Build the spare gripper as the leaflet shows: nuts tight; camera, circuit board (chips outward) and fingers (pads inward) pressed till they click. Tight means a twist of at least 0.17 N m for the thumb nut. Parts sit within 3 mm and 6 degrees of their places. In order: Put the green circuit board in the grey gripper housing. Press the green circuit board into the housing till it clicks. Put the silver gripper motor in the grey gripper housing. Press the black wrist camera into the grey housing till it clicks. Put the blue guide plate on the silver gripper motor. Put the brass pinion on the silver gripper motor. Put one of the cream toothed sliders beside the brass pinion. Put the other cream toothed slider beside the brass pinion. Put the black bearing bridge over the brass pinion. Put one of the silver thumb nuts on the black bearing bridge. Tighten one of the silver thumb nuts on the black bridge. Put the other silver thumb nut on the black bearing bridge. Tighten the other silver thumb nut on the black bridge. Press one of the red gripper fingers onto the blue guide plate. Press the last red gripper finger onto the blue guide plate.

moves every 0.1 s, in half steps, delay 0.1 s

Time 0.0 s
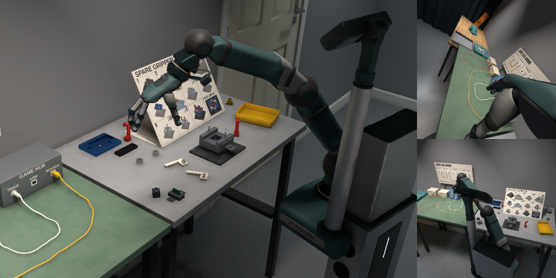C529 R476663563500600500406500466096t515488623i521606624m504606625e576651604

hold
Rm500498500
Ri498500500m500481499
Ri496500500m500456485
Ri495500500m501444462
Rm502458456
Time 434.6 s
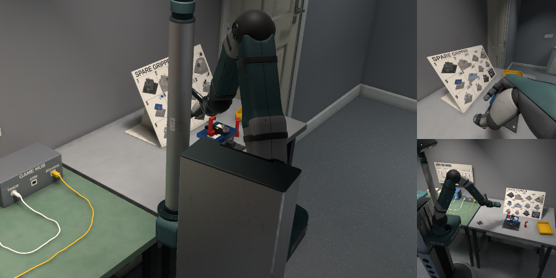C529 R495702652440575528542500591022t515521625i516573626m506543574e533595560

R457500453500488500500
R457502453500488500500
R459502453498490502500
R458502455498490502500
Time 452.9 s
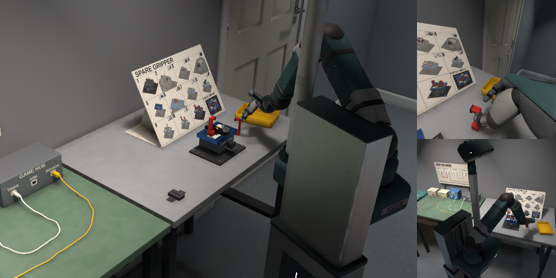C529 R548730718440577520527495596017t516524625i515569626m506543574e595621632

R506502499494514515500
Rt499501500
R500500500
R500500500500500500500
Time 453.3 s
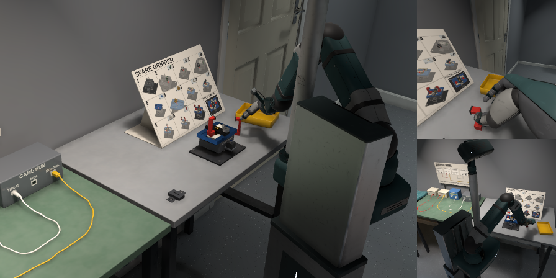C529 R549730718434572522534502594016t515525625i515569626m506543574e596621632

hold
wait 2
R490506500499496496500
R482514501499494494500
R479518503499494496500
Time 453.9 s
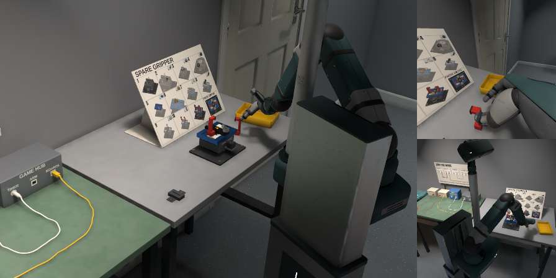C529 R548730718435573521533502594016t515525625i515569626m506543574e595622632

R484516502
R492510501
hold
hold
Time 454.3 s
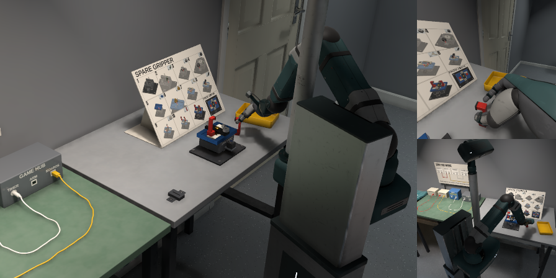C529 R545734718436574519531502595016t515525625i515569626m506543574e593625633

Rt500506500i500493500
hold
Rt500506500i500492500
Rt500506499i500492499
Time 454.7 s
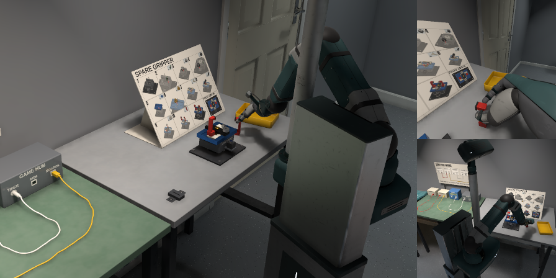C529 R545734718436574519531502595008t515530625i515564626m506543574e593625633

Rt500505500i501492500
Rt500505500i501493500
Rt501502499i501496498
Rt501507497i501493496m500500497
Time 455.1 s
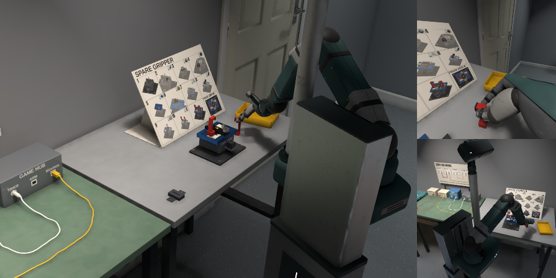C529 R545734718436574519531502595003t515533625i516558627m506543574e593624633

hold
Rt500510498i501492498m500500497
Rm500500497
Rm500500497
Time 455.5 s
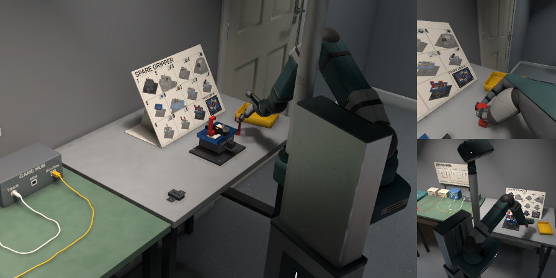C529 R545734718436574519531502595002t515534624i516558626m506544571e593625633

hold
Rt501508498m500500497
hold
R500500500498498498500
R498500502496492487500m500500497
R498500502495484477500
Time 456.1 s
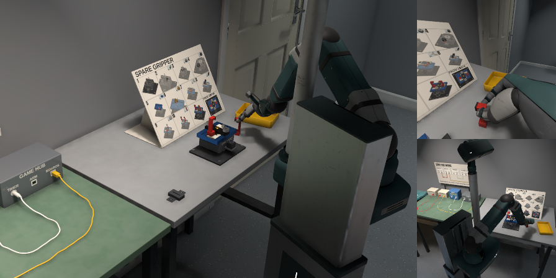C529 R545734718436575519531502595002t515534625i516558626m507544567e593624633

R497500504494480473500
R497500504494478473500
R495500503494478473500
R495502503496476473500
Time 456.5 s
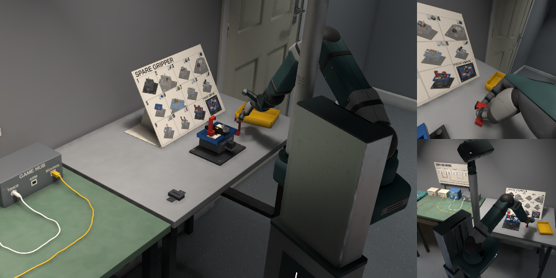C529 R545734719449585508518501598002t516534625i516558626m507544564e593624633

R495502503498474473500
R496502501500474474500
R496502501502472476500
R496502501502472476500
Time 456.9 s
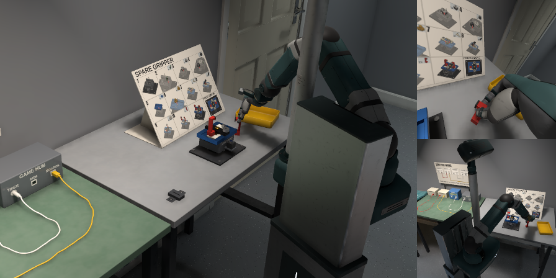C529 R545734719465594499501501600002t516534625i516558626m507544564e593624633

R496502501502472476500
R496502501503472478500
R496504501505470479500
R494504501507470479500
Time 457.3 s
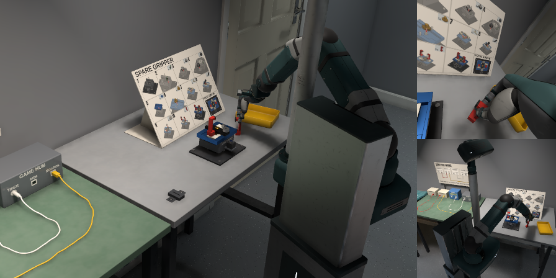C529 R545734719482598496481501598002t516534625i516558626m507544564e592625633

R494504499507470479500
R494504499509470479500
R496504499509468479500
R496504497511470481500
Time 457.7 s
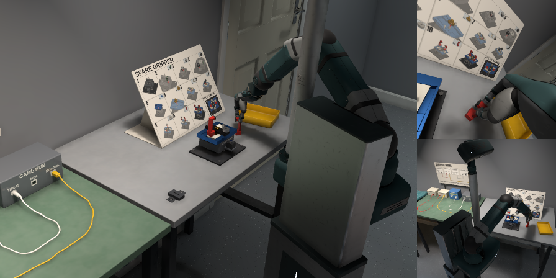C529 R544734719497600499460500592002t516534625i516558626m507544564e591626633

R496504497513470482500t498508497m500501499
R496504497513470482500
R496504497513470482500
R496504497515472484500
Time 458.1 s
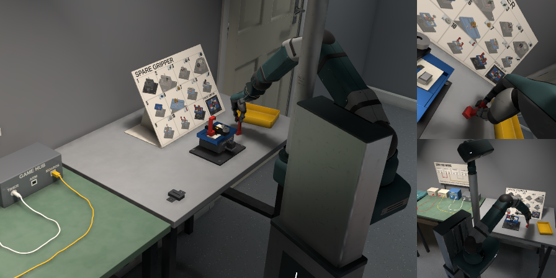C529 R544734720510599508440499580003t515534625i516558626m507545564e590626633

R498504498510482489500
hold
hold
R500498500t501506499i501493498
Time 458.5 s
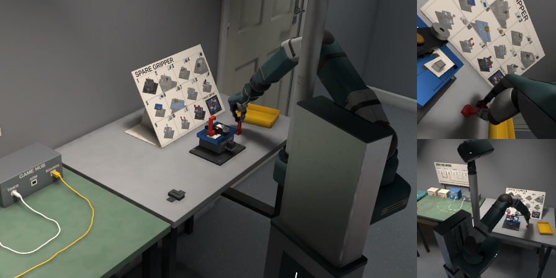C529 R544734720516597517430499572003t514534624i516558626m507545564e589626632

R500494498t500502499i500498499
Rt500499500i500501500
Rt500497500i500504500
Rt500495500i499505500
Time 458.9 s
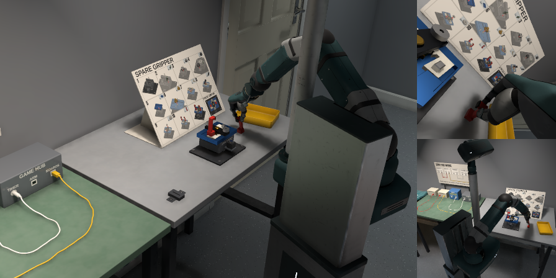C529 R544733719516597516430499572004t514533624i516558626m507545564e590625632

Rt501490500i499512499m500501503
Rt501494500i500509500m500499507
Rt501497500i500505500m500499504
Rm500497505
